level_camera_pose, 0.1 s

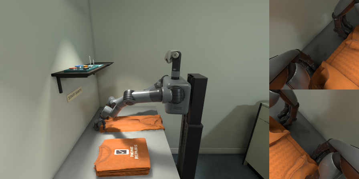R -335 704 1208, 8 100 1, -97 8 -23, 41, tips 17 18 124, 26 77 125, 6 74 125, -15 75 121. L -335 703 1039, 9 100 -1, 98 -9 -18, 41, tips 17 -19 123, 26 -77 125, 6 -74 124, -15 -74 121. Base. Camera 722, -1 29 96, 100 2 0
R416676552508600501403508477041t500500500i500500500m500500500r500500500 L416676510509600499598491482041t500500500i500500500m500500500r500500500 B500500500

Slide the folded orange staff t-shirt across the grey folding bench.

R418677553509600501403509477033t500503500i500495500m500495500r501494500 L418677509510599498598489482032t500497500i499506499m500505500r501506500
